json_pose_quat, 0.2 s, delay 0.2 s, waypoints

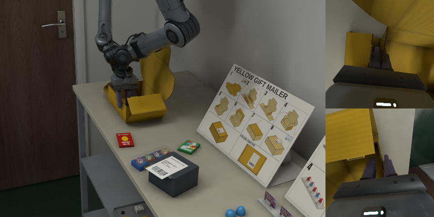R 83 -28 65, -2 0 -100, -100 1 2, 26. L 186 149 24, 42 0 -91, 0 -100 0, 6. Base. Camera -462 -1616 863, 37 82 -44, 92 -40 4
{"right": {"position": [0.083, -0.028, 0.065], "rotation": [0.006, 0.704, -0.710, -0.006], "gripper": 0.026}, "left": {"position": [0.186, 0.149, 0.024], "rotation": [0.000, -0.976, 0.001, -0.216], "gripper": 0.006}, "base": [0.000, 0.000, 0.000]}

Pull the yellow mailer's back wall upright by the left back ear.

{"right": {"position": [0.079, -0.037, 0.105], "rotation": [-0.011, 0.664, -0.748, -0.012], "gripper": 0.039}, "left": {"position": [0.182, 0.148, 0.020], "rotation": [-0.002, -0.977, 0.006, -0.211], "gripper": 0.005}, "base": [0.001, -0.001, 0.000]}
